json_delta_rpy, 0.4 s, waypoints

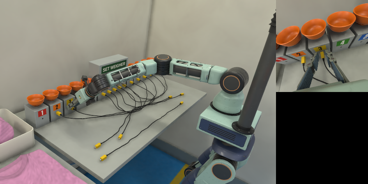R 721 353 888, 71 0 -71, -1 -100 0, 28. Camera -142 1078 1518, 49 -76 -42, -81 -58 11

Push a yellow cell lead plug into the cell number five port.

{"arm": {"position": {"x": -44.0, "y": 8.5, "z": 30.2}, "rotation": {"roll": 0.1, "pitch": -0.1, "yaw": 4.9}}}
